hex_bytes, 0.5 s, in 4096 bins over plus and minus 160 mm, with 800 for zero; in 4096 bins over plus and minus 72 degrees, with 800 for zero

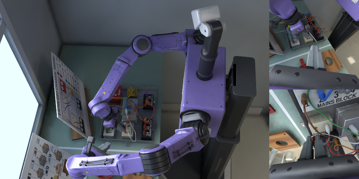R -112 1521 806, 45 89 -7, 15 0 99, 10. L -165 1387 648, 46 57 68, 83 0 -56, 0. Base. Camera 1624, -3 83 56, 100 3 0

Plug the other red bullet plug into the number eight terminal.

80085982F800800800FEB800800800800800800FEA800800800
